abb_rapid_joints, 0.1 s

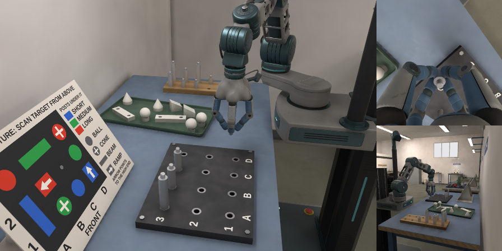R joints 41 -111 27 90 -1 64 -20, 328 284 101, -1 -1 -100, -1 100 -1, 16, tips 0 -17 157, 17 0 158, 0 18 158, -17 0 158. Torso joints 582. Base. Camera 296 1174 571, 16 -87 -47, -98 -19 0
MoveAbsJ [41.2,-110.9,26.9,90.4,-0.7,63.5,-20.3], vmax, fine, tool0;
g_MoveTo 16.0;
Set_thumb [0.0,-17.0,157.2];
Set_index [17.4,0.0,158.3];
Set_middle [0.0,18.0,157.7];
Set_ring [-17.4,0.0,157.9];
Set_torso [582.2];
Set_base [0.0,0.0,0.0];

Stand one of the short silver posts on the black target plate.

MoveAbsJ [32.2,-106.9,33.5,79.8,-0.2,66.8,-25.3], vmax, fine, tool0;
g_MoveTo 1.0;
Set_thumb [0.0,-5.9,151.8];
Set_index [-3.6,0.0,147.4];
Set_middle [0.0,-1.6,147.8];
Set_ring [3.4,0.0,147.0];
Set_torso [581.2];
Set_base [0.1,0.0,0.0];
